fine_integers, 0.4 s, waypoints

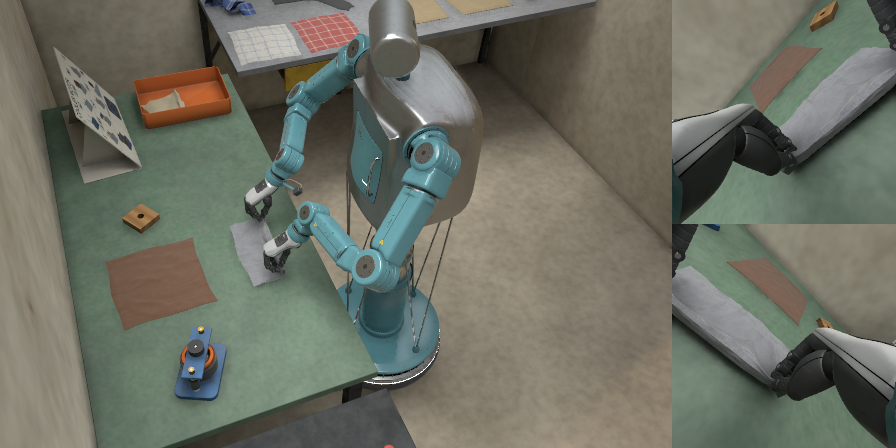R 417 -108 37, 0 0 -100, 100 0 0, 0, tips 13 37 124, 21 47 125, 4 49 125. L 414 96 36, 0 1 -100, -100 -1 0, 0, tips 14 -39 124, 22 -50 125, 4 -49 125. Base. Camera 679 1272 1512, -24 -64 -73, -95 32 3
41738,-10832,3728,22189,22236,70,0,1280,3689,12402,2149,4736,12468,432,4880,12507,41410,9604,3614,-22246,22094,77,0,1392,-3881,12372,2206,-4955,12546,371,-4864,12462,0,0,0

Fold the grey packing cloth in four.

39172,-10882,2729,22192,22244,41,0,2230,8477,9290,1668,1619,10412,542,3179,11407,38950,9581,2609,-22257,22087,91,0,2329,-8561,9207,1624,-1525,10305,594,-3225,11392,1,-2,0
